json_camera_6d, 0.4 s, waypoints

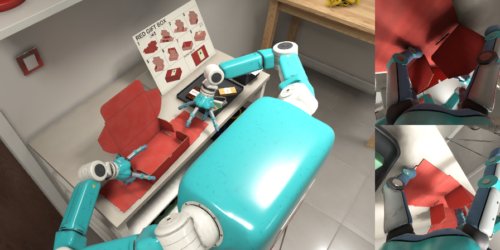R 40 -15 1292, -29 86 42, -55 21 -81, 118, tips 0 -59 124, 98 0 107, 0 73 123, -98 0 106. L -186 158 1147, 53 3 85, -77 -41 50, 126, tips 0 94 109, 46 0 123, 0 -84 118, -84 0 117. Base. Camera 1901, -2 -64 -76
{"right": {"position": [0.040, -0.015, 1.292], "rotation": [0.782, 0.470, -0.409, -0.550, 0.211, -0.808], "gripper": 0.118, "thumb": [0.000, -0.059, 0.124], "index": [0.098, 0.000, 0.107], "middle": [0.000, 0.073, 0.123], "ring": [-0.098, 0.000, 0.106]}, "left": {"position": [-0.186, 0.158, 1.147], "rotation": [-0.361, 0.912, 0.192, -0.766, -0.408, 0.497], "gripper": 0.126, "thumb": [0.000, 0.094, 0.109], "index": [0.046, 0.000, 0.123], "middle": [0.000, -0.084, 0.118], "ring": [-0.084, 0.000, 0.117]}, "base": [0.000, 0.000, 0.000]}

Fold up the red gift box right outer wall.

{"right": {"position": [0.037, -0.012, 1.291], "rotation": [0.783, 0.468, -0.410, -0.544, 0.196, -0.816], "gripper": 0.124, "thumb": [0.000, -0.066, 0.123], "index": [0.098, 0.000, 0.107], "middle": [0.000, 0.073, 0.123], "ring": [-0.098, 0.000, 0.106]}, "left": {"position": [-0.181, 0.153, 1.148], "rotation": [-0.383, 0.900, 0.206, -0.776, -0.435, 0.456], "gripper": 0.126, "thumb": [-0.001, 0.092, 0.111], "index": [0.064, 0.000, 0.121], "middle": [0.000, -0.075, 0.123], "ring": [-0.084, 0.000, 0.117]}, "base": [0.000, 0.000, 0.000]}
